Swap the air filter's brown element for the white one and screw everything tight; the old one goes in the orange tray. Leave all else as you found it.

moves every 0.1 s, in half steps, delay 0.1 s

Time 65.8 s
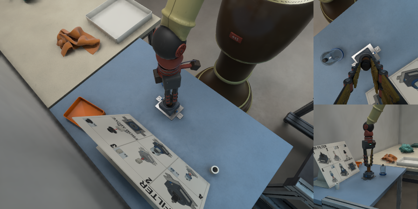C565 R502650331500600501511501401030e549497375

R501496502500612500500
R501496502500612500500
R501496504498614501500
R501498504498614501500
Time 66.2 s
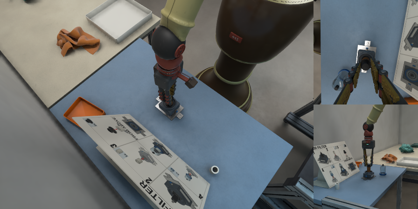C565 R501650331500600501435500424030e549497374

R501498504500612500500
R501496502500612500500
R501496502500614500470
R501496502500614500500
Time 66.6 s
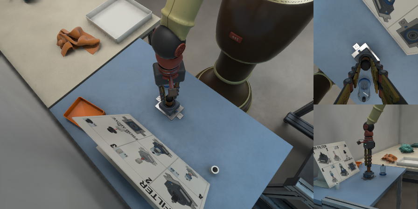C565 R502650331500600500400500496030e549497375

R501496502500606500500
R501496502500566500500
R501498502500516500500
R501498502500458500500
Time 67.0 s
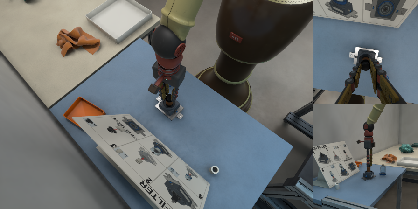C565 R502650331500600500416500554022e549497375

R499498502500414500500
R499498502500392500500
R499498502498388501500
R499498502498388501500
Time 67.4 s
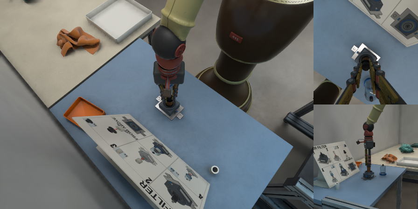C565 R502650331500600501400500496020e549497374

R499498502498390501500
R499496502500390500500
R499496502500388500500
R499498502498388501500
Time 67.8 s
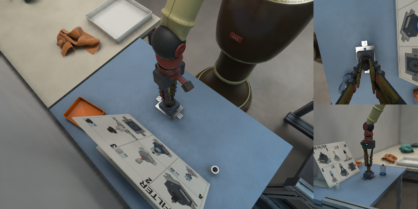C565 R502650331500600501434500425020e549497375

R499498502498388501500
R499498502500390500500
R499496502500390500500
R499498502498388501500
